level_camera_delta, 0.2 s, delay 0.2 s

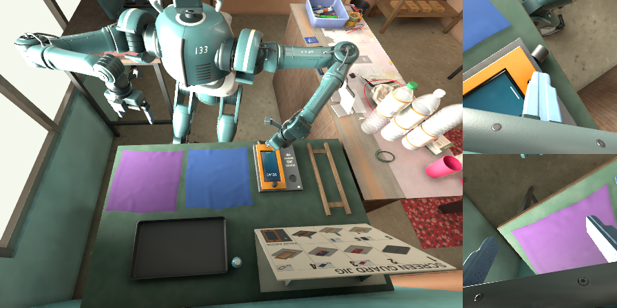R -328 619 499, 0 100 0, 97 0 -24, 110. L 188 744 477, -27 92 29, 67 -4 75, 0. Base. Camera 798, 3 87 49, 100 -4 0

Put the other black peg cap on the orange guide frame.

R501500498500500500500 L500501499 B500500500
